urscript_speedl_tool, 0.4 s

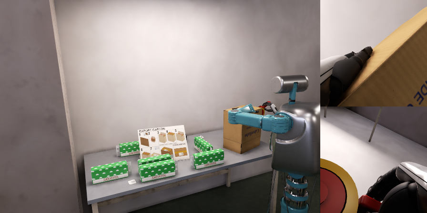R 1036 509 2158, -66 1 75, -9 -99 -7, 17, tips 14 28 124, 23 58 125, 7 61 125. L 686 534 1870, 0 88 47, 22 46 -86, 30, tips 57 -104 74, 27 -143 96, 4 -154 102. Base. Camera 1607, -1 21 98, 100 5 0

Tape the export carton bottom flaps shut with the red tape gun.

speedl(in_tool([-0.002, 0.012, -0.002, 0.00, 0.00, 0.00]), a=5) # right
rq_move(251) # right
set_thumb([0.002, 0.010, -0.003]) # right
set_index([0.000, 0.000, 0.000]) # right
set_middle([0.000, -0.005, -0.003]) # right
speedl(in_tool([0.000, 0.000, 0.000, 0.00, 0.00, 0.00]), a=5) # left
rq_move(215) # left
set_thumb([0.000, 0.000, 0.000]) # left
set_index([0.000, 0.000, 0.000]) # left
set_middle([0.000, 0.000, 0.000]) # left
set_base([0.000, 0.000, 0.000])
